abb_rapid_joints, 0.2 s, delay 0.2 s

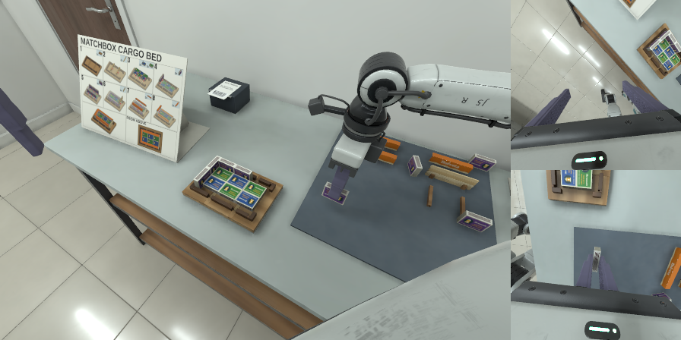R joints 80 73 -84 121 -94 90 14, 371 -320 107, -1 0 -100, 57 -82 0, 14. L joints 123 40 -107 85 -66 97 -137, 492 239 307, 0 0 -100, 0 -100 0, 128. Torso joints 383. Base. Head -22 48. Camera 143 -30 530, 62 -25 -74, -37 -93 0
T_ROB_R: MoveAbsJ [80.4,72.6,-83.6,121.3,-93.5,89.6,14.2], vmax, fine, tool0;
T_ROB_R: g_MoveTo 14.3;
T_ROB_L: MoveAbsJ [123.0,40.3,-106.8,85.2,-65.9,97.4,-137.1], vmax, fine, tool0;
T_ROB_L: g_MoveTo 128.0;
Set_torso [383.3];
Set_base [0.0,0.0,0.0];
Set_head [-22.0,48.1];

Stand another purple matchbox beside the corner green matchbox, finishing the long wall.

T_ROB_R: MoveAbsJ [83.6,53.9,-85.6,107.0,-94.0,90.5,16.8], vmax, fine, tool0;
T_ROB_R: g_MoveTo 12.3;
T_ROB_L: MoveAbsJ [123.1,40.2,-106.7,85.0,-65.7,97.7,-137.2], vmax, fine, tool0;
Set_torso [381.2];
Set_base [0.0,0.1,0.0];
Set_head [-22.1,48.1];
